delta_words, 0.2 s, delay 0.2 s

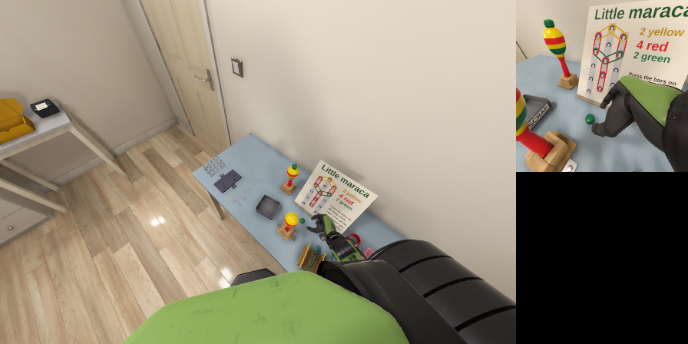R 251 799 268, -49 82 30, 53 0 85, 22, tips 15 21 125, 15 72 125, 6 44 74, -10 40 66. Base. Head -12 55. Camera 863, 0 82 57, 100 0 0

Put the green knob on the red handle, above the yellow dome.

R left 6 down 19 away 14 cw 1 open 1t500500499i500500500m500500500r500500500
